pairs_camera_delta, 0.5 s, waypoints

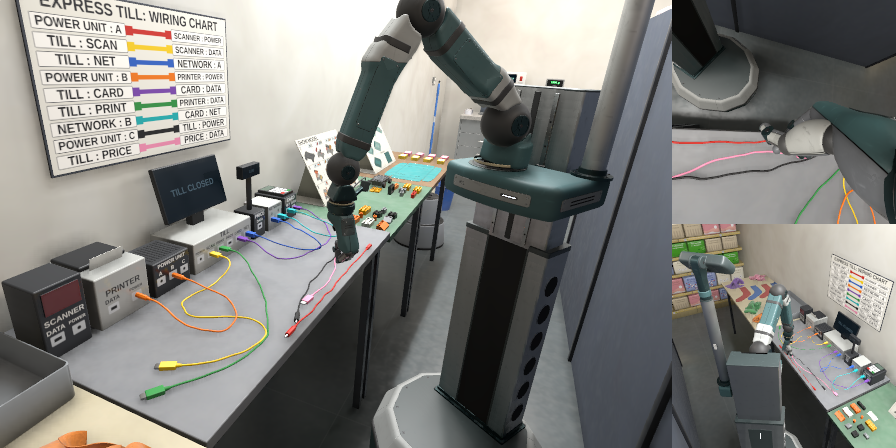R 0 81 1040, -34 54 77, 36 83 -43, 0, tips 53 55 113, 20 45 120, 5 37 70. Base. Camera 1343, 5 -93 -36

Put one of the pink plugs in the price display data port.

position x=+0 y=+0 z=+0 index index_x=+0 index_y=+0 index_z=+0 middle middle_x=+0 middle_y=+0 middle_z=+0 | base forward=+19 left=-3 turn_left=-18.1
